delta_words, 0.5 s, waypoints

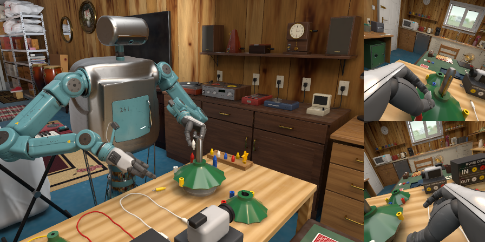R -117 413 797, 75 57 33, 40 0 -91, 44, tips 15 6 125, 15 87 126, 6 44 74. L 41 381 953, -17 57 -80, -98 0 20, 3, tips 15 -33 124, 16 -58 126, 6 -45 63. Base. Camera 1345, 0 29 96, 100 2 0

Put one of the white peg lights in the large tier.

R right 0 tipaway 0 close 1t500500500i500500500m500500501 L left 67 down 29 near 49 cw 1 close 3t502487496i502513495m500500500
